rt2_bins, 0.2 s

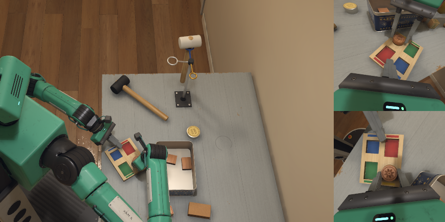R 329 -336 792, 4 40 -92, 99 -12 -1, 44. L 337 -224 789, 13 -76 -64, -99 -17 0, 0. Camera -261 -737 2368, 47 24 -85, 57 -82 8

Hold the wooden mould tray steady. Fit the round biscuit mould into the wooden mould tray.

0 128 128 125 115 130 128 175 128 128 128 128 128 128 255
